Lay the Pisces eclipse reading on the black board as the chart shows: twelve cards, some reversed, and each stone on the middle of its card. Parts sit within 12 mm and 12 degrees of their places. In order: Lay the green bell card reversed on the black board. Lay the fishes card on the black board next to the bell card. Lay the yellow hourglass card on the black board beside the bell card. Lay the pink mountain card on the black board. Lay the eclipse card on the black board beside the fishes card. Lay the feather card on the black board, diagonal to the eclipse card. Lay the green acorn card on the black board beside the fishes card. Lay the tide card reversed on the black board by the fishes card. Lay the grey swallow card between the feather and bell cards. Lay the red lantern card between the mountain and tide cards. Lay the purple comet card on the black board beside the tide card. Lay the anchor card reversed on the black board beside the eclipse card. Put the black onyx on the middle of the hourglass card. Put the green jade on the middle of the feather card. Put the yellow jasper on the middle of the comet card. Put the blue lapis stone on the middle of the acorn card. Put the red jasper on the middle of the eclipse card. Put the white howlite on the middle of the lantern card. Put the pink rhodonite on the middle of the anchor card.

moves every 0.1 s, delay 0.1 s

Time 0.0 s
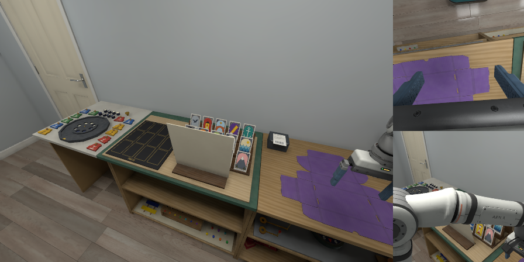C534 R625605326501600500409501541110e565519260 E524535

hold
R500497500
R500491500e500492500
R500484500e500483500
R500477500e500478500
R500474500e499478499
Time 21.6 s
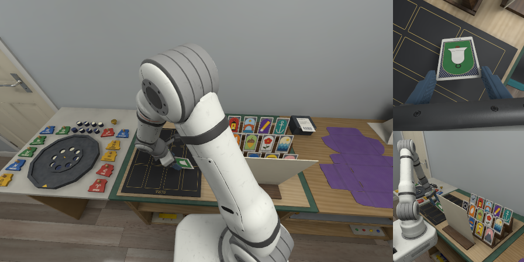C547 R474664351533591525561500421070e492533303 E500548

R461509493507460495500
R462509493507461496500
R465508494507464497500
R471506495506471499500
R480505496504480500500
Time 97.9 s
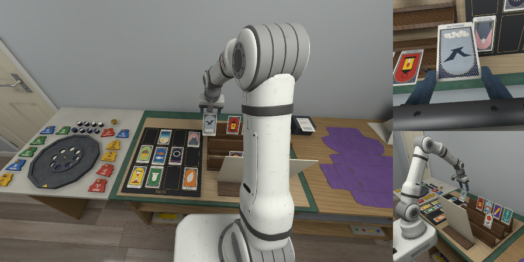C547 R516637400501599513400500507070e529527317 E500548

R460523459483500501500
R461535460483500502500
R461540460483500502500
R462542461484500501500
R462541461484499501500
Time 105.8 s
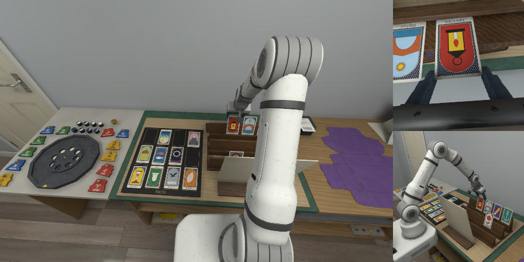C547 R556653419502592540400500506070e547535329 E500548

R496491500499500500500
R488489499498500500500
R475493499495500500500
R460500499491500500500
R449507499489500501500
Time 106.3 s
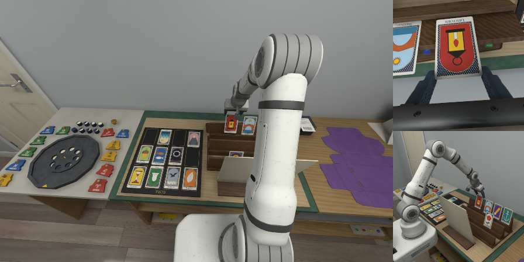C547 R548649419502594535400500506070e541535329 E500548

R442511499488500501500
R439512498487500501500
R438512498487500501500
R438513499487499501500
R440515499487499501500
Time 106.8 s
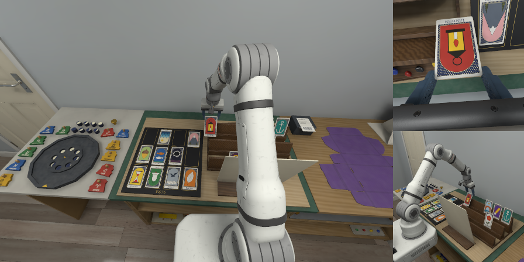C547 R516655419501599513400500507070e526544338 E500548

R442519498487500501500
R443524498488500501500
R447527499489500501500
R453527499490500501500
R463523499492500501500
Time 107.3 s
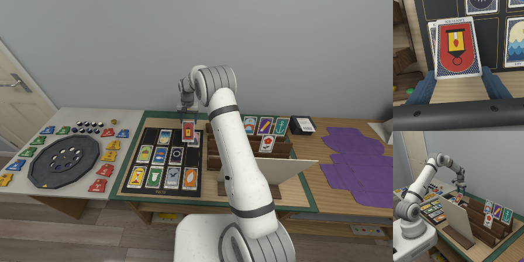C547 R486668418500599490400501506070e510565349 E500548

R475516499495500501500
R486508499498500501500
hold
R499500500
hold
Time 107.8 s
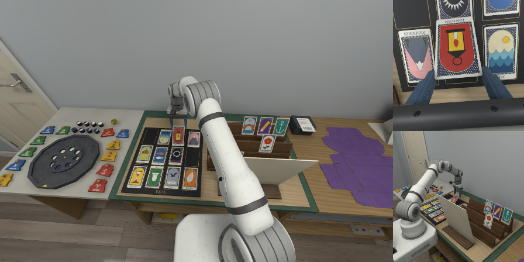C547 R476674418499599483400500506070e506572351 E500548

hold
R500504503
R500509507499500501500
R500514511
R501516513500500500500
R501515512
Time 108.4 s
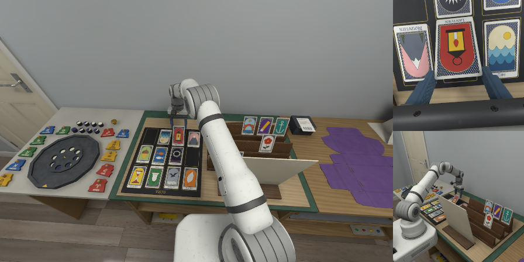C547 R476678421498598482400500506070e506580354 E500548

R501515511
R501516510
R501516508
R500516507
R500516506
